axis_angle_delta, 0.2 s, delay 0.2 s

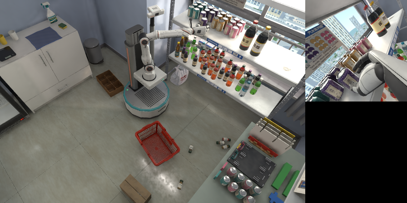R 276 581 1147, -45 86 -23, 89 46 -2, 42, tips 22 36 176, 33 99 178, 9 100 177, -14 57 92, -30 56 83. Base. Camera 1283 -1087 2333, -43 40 -81, 68 73 1

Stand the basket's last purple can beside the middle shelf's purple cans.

position: -0.5 -0.2 -0.3; rotation: -0.41 -0.22 -0.88 7.0; gripper: 4.4; thumb: 0.0 -0.2 0.0; index: 0.0 0.1 0.0; middle: 0.0 0.0 0.1; ring: 0.0 0.0 0.2; little: 0.1 0.0 0.1
base: 0.0 0.0 0.0
